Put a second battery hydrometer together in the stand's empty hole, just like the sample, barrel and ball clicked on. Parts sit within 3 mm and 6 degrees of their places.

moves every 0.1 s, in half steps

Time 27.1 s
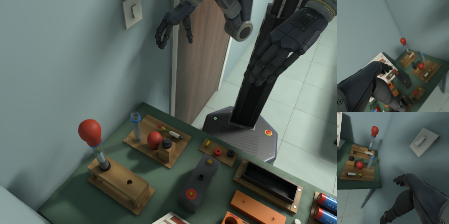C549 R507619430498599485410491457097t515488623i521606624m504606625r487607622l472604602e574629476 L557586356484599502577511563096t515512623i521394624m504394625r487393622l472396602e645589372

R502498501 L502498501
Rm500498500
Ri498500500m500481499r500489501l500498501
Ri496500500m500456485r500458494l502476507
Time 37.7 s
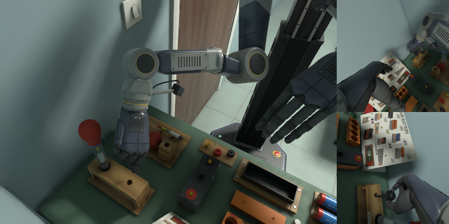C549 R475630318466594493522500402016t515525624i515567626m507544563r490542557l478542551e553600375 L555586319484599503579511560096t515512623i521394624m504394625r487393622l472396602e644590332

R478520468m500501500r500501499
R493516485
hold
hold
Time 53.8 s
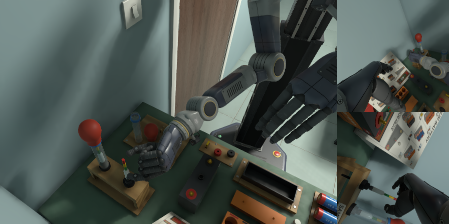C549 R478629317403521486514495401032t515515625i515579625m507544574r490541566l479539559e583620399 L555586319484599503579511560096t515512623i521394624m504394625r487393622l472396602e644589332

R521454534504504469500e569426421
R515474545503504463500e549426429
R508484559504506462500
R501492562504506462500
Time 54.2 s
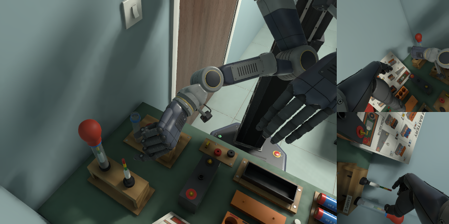C549 R482623326411545489509495401032t515515625i515579625m507544574r490541566l479539559e595605386 L555586319484599503579511560096t515512623i521394624m504394625r487393622l472396602e644589332

R494496559504506462500
R487500557504506462500
R485504560504506462500e459454447
R485506565503506463500e448458452
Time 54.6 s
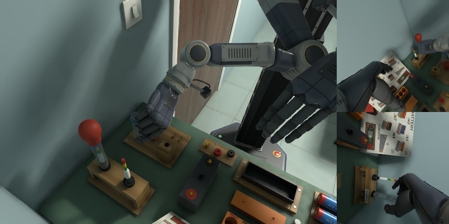C549 R481625339427568494504496400032t515515625i515579625m507544574r490541566l479539559e590596375 L555586319484599503579511560096t515512623i521394624m504394625r487393622l472396602e644589332

R483506566503506463500
R482506561503506463500
R484506552503506463500
R486510549503504463500
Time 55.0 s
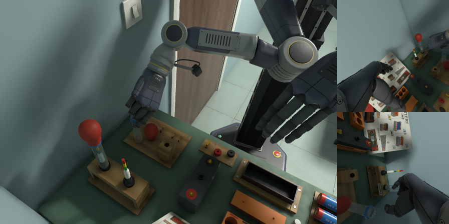C549 R478627352449586499499498400032t515515625i515579625m507544574r490541566l479539559e575589367 L555586319484599503579511560096t515512623i521394624m504394625r487393622l472396602e644589332

R487512547503504468500e426476483
R487518544503504478500e442488492
R488522538502502487500e458500500
R496516524
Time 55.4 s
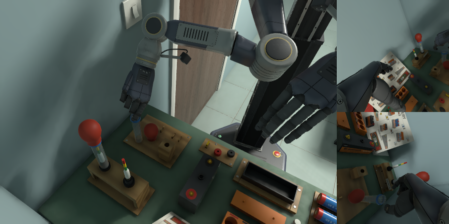C549 R475632362465594502496500400032t515515625i515579625m507544574r490541566l479539559e562587365 L555586319484599503579511560096t515512623i521394624m504394625r487393622l472396602e644590332

hold
R502500501500500500500
R502498501
hold
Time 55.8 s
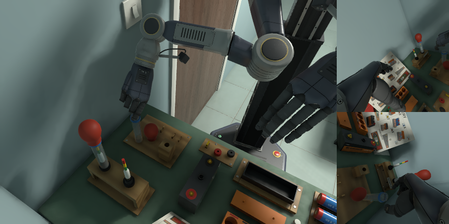C549 R475633363466594502496500400032t515515625i515579625m507544574r490541566l479539559e561587366 L555586319484599503579511560096t515512623i521394624m504394625r487393622l472396602e644589332

hold
R499514502t500507500i500495500
R497528501
R497532501t500506500i500495500
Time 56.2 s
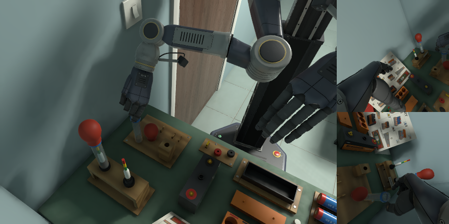C549 R475637363466594502496500400024t515521625i515575625m507544574r490541566l479539559e561589366 L555586319484599503579511560096t515512623i521394624m504394625r487393622l472396602e644589332

R497530501t500505500i500495500
R499516502t500505500i500495500
R501504503t500505500i500495500
Rt500505500i500495500
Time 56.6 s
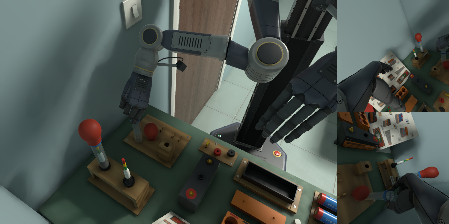C549 R474640363466594502496500400016t515526625i515569625m507544574r490541566l479539559e561591367 L555586319484599503579511560096t515512623i521394624m504394625r487393622l472396602e644589332

Rt500506500i500495500
Rt500505500i500495500
Rt500503499i501497499
Rt500507498i501492498m500500498r500500499l500500499
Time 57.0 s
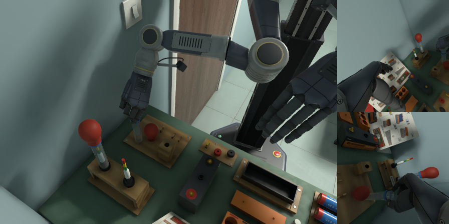C549 R474640363466594502496500400013t515528625i515567625m507544574r490540566l479539559e561591368 L555586319484599503579511560096t515512623i521394624m504394625r487393622l472396602e644589332

Rt501512496i502488497m500500497r500500497l501500497
Rt501514496i502487497m500500497
Rt501514496i502486496m500500497r500500497l501501497
R502494501t501514496m500500497r500500497l501500497e496492495
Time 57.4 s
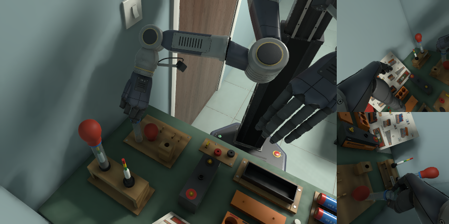C549 R474640363466594502496500400011t515530624i515566625m507544570r490540562l479540556e561591368 L555586319484599503579511560096t515512623i521394624m504394625r487393622l472396602e644589332

R502474501m500500497l500500498e494482491 L506498499
R503448499t501515496i502486496m500500497r500500497l500500498e495476489 L509498497
R503420495m500500497l500500498e493466485 L512498494
R504404488m500500497r500501497l500501498e490458483 L513500495
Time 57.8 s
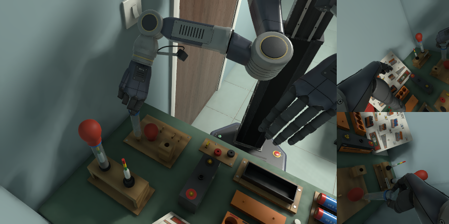C549 R474627362466594501496500400011t515530624i515566625m507544566r490540559l479539553e560585365 L556586318484599503579511560096t515512623i521394624m504394625r487393622l472396602e645590332

R501400474498498499500m500500497l500501498e491452482 L515500493
R500402458498496499500e493450483 L517498490
R500410444500492500500m500501498r500501499l500501499e496452485 L518498488
R501420432500490500500e496454488 L520498489
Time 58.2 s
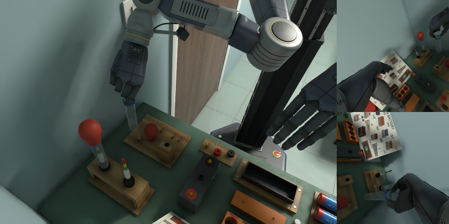C549 R474607351466594499501500400011t515530624i515566625m507545563r490542557l478541551e559575361 L559586315484599503579511560096t515512623i521394624m504394625r487393622l472396602e647590331

R501426425497490501500e495454489 L521498488
R502428423497490501500r499501499 L521498488
R501430421497488501500 L520498489
R500432422497488501500 L520498489
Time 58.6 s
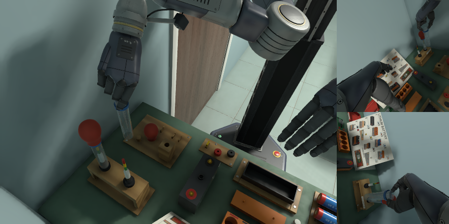C549 R473591333466594495509498400011t515530624i515566625m507545563r490542556l478541551e557565359 L563586312484599503579511560096t515512623i521394624m504394625r487393622l472396602e650591331

R501440425497488501500 L516500491
R502452431497488501500e478464500 L515500493
R502472441497492501500e483474500 L513498492
R502490451497496501500e487488501 L512498494
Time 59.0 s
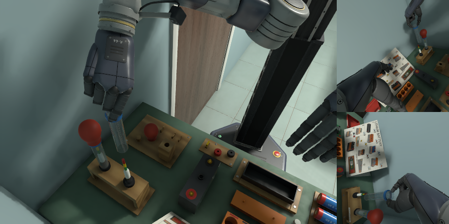C549 R473583318467594492516498401011t515530624i515566625m507545563r489542556l478541551e553558359 L566586310484599502579511560096t515512623i521394624m504394625r487393622l472396602e652592331

R502506470e494502501 L509500497
R502516489499498502500e500506500 L508500498
R503512499e500506500
Re497504501
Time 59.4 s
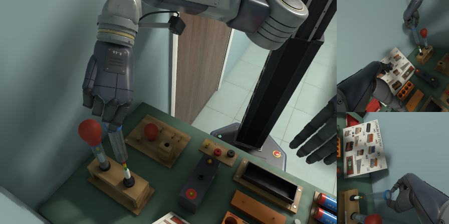C549 R473586315467594492517497402011t515530624i515566625m507545563r489542556l478541551e553558359 L567586309484599503579511560096t515512623i521394624m504394625r487393622l472396602e653592331

hold
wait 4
L503498502
L505498503
hold
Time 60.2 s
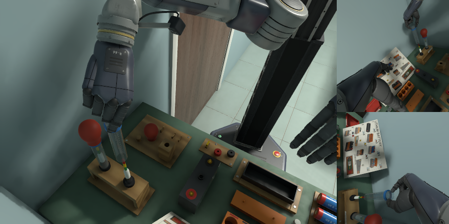C549 R473586315467594491517497402011t515530624i515566625m507545563r489542556l478541551e553559359 L567586309484599503579511560096t515512623i521394624m504394625r487393622l472396602e653592331

hold
hold
R502508504
R501518506t502514496r500501500l500501500
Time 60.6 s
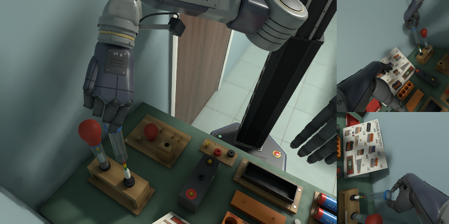C549 R473587315467594492517497402011t515530624i515566625m507545563r489542556l478541551e553559359 L568586309484599503579511560096t515512623i521394624m504394625r487393622l472396602e653592331

R502530504
R503540502
R503552502
R502556501
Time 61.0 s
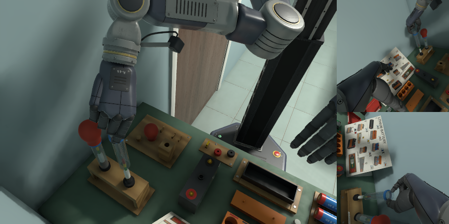C549 R473597315467594492517497402011t516530625i515566625m507545563r490543556l478542551e554565360 L568586309484599503579511560096t515512623i521394624m504394625r487393622l472396602e653592331

R501554503e505526503
R503548502e508520503
R503540502
R503534502
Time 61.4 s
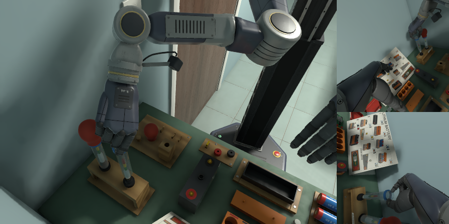C549 R473608315467594491517497402011t516530625i515566625m507545563r490543556l478542551e556570360 L567586309484599503579511560096t515512623i521394624m504394625r487393622l472396602e653592331

R502528504
R501522503
R502516501
R502510501
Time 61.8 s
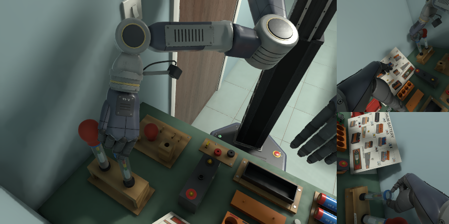C549 R473613315467594492517497402011t516530625i515566625m507545563r490543556l478542551e556573361 L567586309484599503579511560096t515512623i521394624m504394625r487393622l472396602e653592331

R503504502
hold
hold
hold
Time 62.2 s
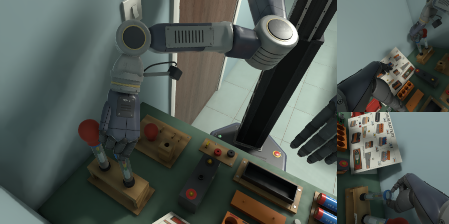C549 R473613316467594491517497402011t516530625i515566625m507545563r490543556l478542551e556573361 L568586309484599503579511560096t515512623i521394624m504394625r487393622l472396602e653592331

hold
hold
hold
R502504501499500502500
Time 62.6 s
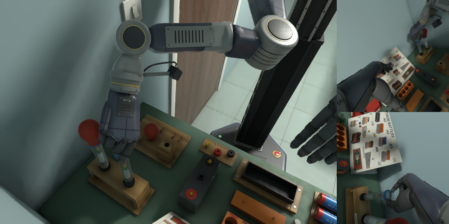C549 R473613315466594491517497402011t516530625i515566625m507545563r490543556l478542551e556573361 L567586309484599503579511560096t515512623i521394624m504394625r487393622l472396602e653592331

R500510500501500503500
R502514501
R501516503
R503516502
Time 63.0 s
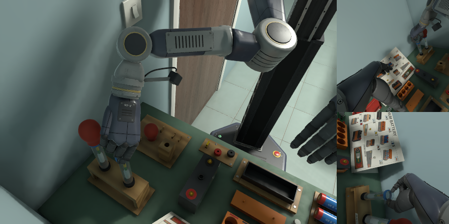C549 R473617315465593492517498402011t516530624i515566625m507545563r490543556l478542551e556575362 L568586309484599503579511560096t515512623i521394624m504394625r487393622l472396602e653592331

R502516501
R502520501e499504502
R501524503e499504502
R503528502
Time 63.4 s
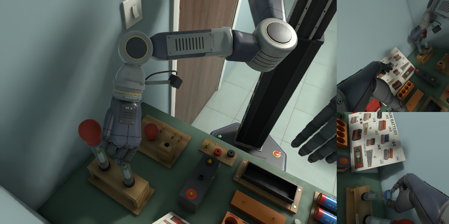C549 R473619315465593491517497402011t514530624i515566625m507545563r490543556l478542551e556576362 L568586309484599502579511560096t515512623i521394624m504394625r487393622l472396602e653592331

R502532501
R501528503
R499520504
R501508503
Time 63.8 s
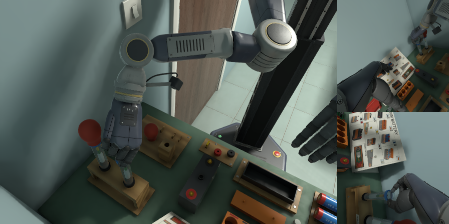C549 R473620315465593491517497402011t513530624i515566625m507545563r490543556l478542551e556577362 L568586309484599502579511560096t515512623i521394624m504394625r487393622l472396602e653592331

R501494503
R499494502t502514496
R501496503
hold
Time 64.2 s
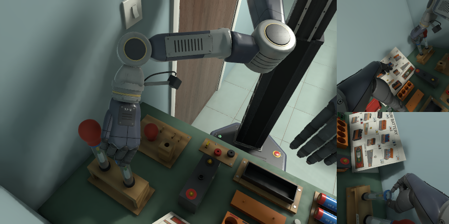C549 R473619315466594492517498402011t515530624i515566625m507545563r490543556l478542551e556576362 L567586309484599503579511560096t515512623i521394624m504394625r487393622l472396602e653592331

L504496505
hold
hold
Rt500507498i501493498
Rt501500500i500499500
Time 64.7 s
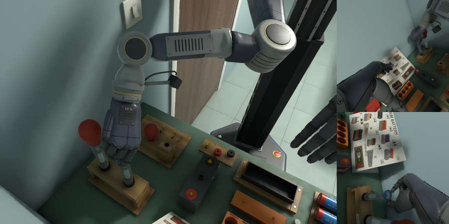C549 R473619315466594492517498402012t515529624i515566625m507545563r490543556l478542551e556576362 L567586309484599503579511560096t515512623i521394624m504394625r487393622l472396602e653592331

Rt500499500i500502500
Rt500498500i500503500
Rt500497500i500504500
Rt500491500i500507500m500499503r500499502l500499501
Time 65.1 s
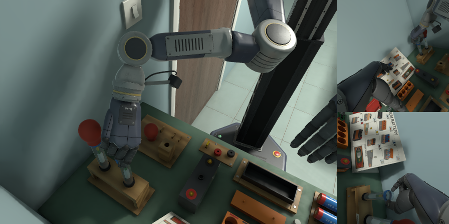C549 R473619315466594492517498402017t515526624i515570625m507545563r490543556l478542551e556576362 L568586309484599503579511560096t515512623i521394624m504394625r487393622l472396602e653592331

Rt500487500i500510500m500499507r500500504l501498505
Rt500490500m499498507r500499504l501499503
Ri500504500m499500506l501498504
Rm500500504r500497504l501498503
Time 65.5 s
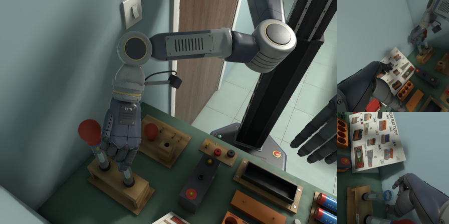C549 R473619315466594492517498402032t515515625i515579625m506544571r490542561l478540556e556576362 L567586309484599503579511560096t515512623i521394624m504394625r487393622l472396602e653592331

Rm500500503r500498505l500499504
Rm500500502l500500502
Rl500500502
Rr500500501
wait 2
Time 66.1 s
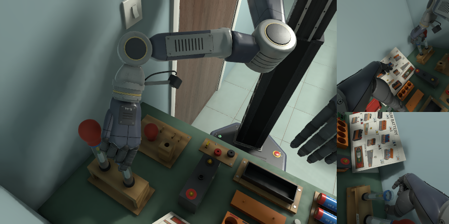C549 R473619315466594492517498402033t515514625i515579625m506544574r490540566l478539560e556576362 L567586309484599503579511560096t515512623i521394624m504394625r487393622l472396602e653592331

R507478505t500492500i500508500
R513458509t500488500i500512500
R522464532500506500500e526488494
R527488555500512500500e538502497
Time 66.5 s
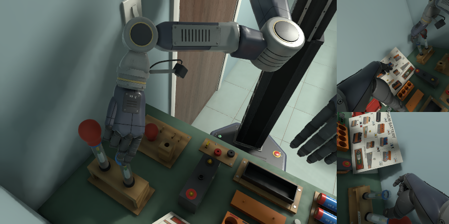C549 R476613320465593493514497401049t515504625i515590625m506544574r490540566l478539560e560574361 L567586309484599503579511560096t515512623i521394624m504394625r487393622l472396602e653592331

R526522569501514498500e538524504
R522552574501514498500e534538511
R519564574501514498500e531542514
R518564576501514498500e530540516
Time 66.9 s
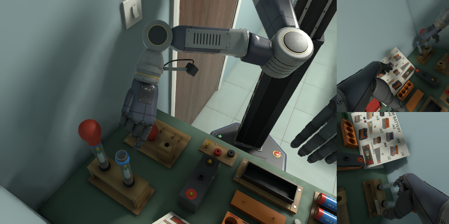C549 R481624336466594497504498400051t515502624i515591625m506544574r490540566l478539560e568581363 L568586309484599503579511560096t515512623i521394624m504394625r487393622l472396602e653592331

R518564576502516497500e528540519
R519564574504516498500e527540521
R519566574503520499500e531536522
R518566573501522498500e529534522
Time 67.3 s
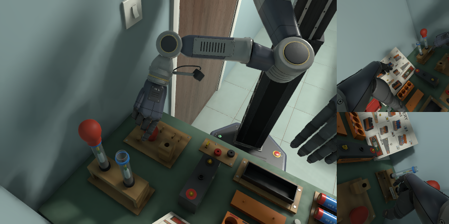C549 R485638352467594503489499401051t515502624i515591625m506544574r490540566l478539560e575590367 L568586309484599503579511560096t515512623i521394624m504394625r487393622l472396602e653592331

R516564569501516498500e520534524
R513564565501510498500e513534524
R510554548501506498500e508528520
R504540532e503520514
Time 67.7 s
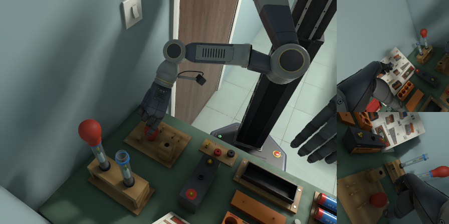C549 R487651364468595505482500402051t515502624i515591625m506544574r490540566l478539560e579597373 L568586309484599503579511560096t515512623i521394624m504394625r487393622l472396602e653592331

R504522515e500510507
hold
hold
hold
hold
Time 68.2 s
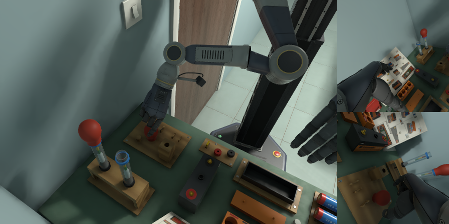C549 R487653365468595506482500402051t515502624i515591625m506544574r490540566l478539560e579599374 L568586309484599503579511560096t515512623i521394624m504394625r487393622l472396602e653592331

R496518502t500504500i500496500
R492538502i500495500
R492546502t500504500i500495500
R493540503t500504500i500495500e493510507
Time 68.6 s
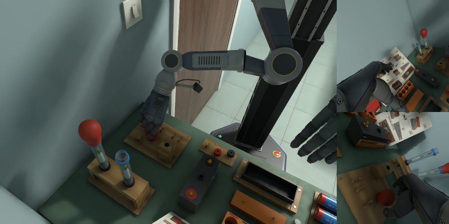C549 R486661365468595506482500402044t515506624i515586625m506544574r490540566l478539560e577601376 L568586309484599503579511560096t515512623i521394624m504394625r487393622l472396602e653592331

R498524503t500504500i500495500e496504502
R502506501499500502500t500504500i500495500
Rt500504500i500495500
Rt500504500i500495500
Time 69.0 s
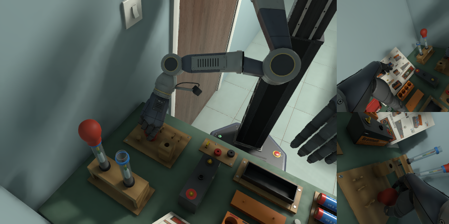C549 R486663365468594505482500402036t515511624i515579625m506544574r490540566l478539560e577602376 L568586309484599503579511560096t515512623i521394624m504394625r487393622l472396602e653592331

Rt500504500i500495500
Rt500503500i500495500
Rt500504500i500495500
Rt501504500
Rt502516498i502485497m500500498r500501498l501501498
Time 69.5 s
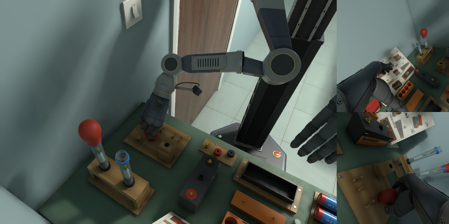C549 R486663365468595505482500402031t515514625i515575626m506544574r490540566l478539560e577602376 L568586309484599503579511560096t515512623i521394624m504394625r487393622l472396602e653592331

Rt502526494i503475493m500500497r500500497
R499494502t502529493i504473492m500500497r500500497l501501497
R500474500t502530492i504471491m500500497r500500497
R499450494t502530493m500500497r500500497l501500498e500480483
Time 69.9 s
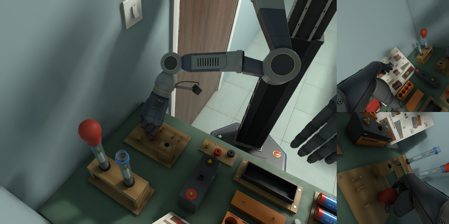C549 R485661365468595505482500402028t515516624i517574625m506544570r490540562l479540556e577602376 L567586309484599503579511560096t515512623i521394624m504394625r487393622l472396602e653592331

R496426478500496500500t502529493m500500497r500500497l500500498e493470475
R491414460500490500500t503529493m500500497r500500497l500500498e485464473
R487410448500488500500e479460471
R486412442500488500500i502471491m500500497r500501497l500501498e476458471
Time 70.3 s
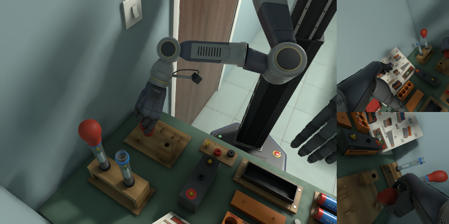C549 R483643357467594503488500401028t514516624i517574625m506544567r490540559l479540554e574594370 L568586309484599503579511560096t515512623i521394624m504394625r487393622l472396602e653592331

R486414439500486500500e473456472
R485416437500486500500e469454474
R485416434500486500500t504530493m500501498r500501499l500501498e470452477
R485418434499486502500e469450478
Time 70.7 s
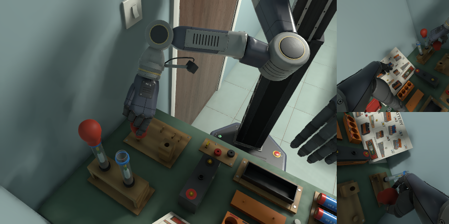C549 R480625342467595501499500400029t515516624i516574625m506544564r490541557l478541552e568584364 L567586309484599503579511560096t515512623i521394624m504394625r487393622l472396602e653592331

R484422431497486501500
R484424428498486499500r500501499
R484432431500486500500
R485444437499488502500e464458492
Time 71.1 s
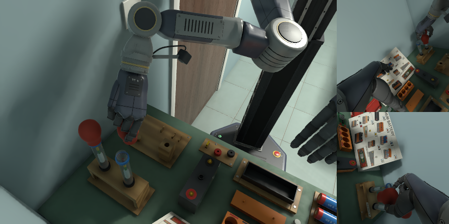C549 R476609326468595497510500400029t515516624i516574625m506545563r490542556l478542551e560574361 L568586309484599503579511560096t515512623i521394624m504394625r487393622l472396602e653592331

R487456445499490502500e472464495
R490468454499490502500
R496490468
R497504483497498501500
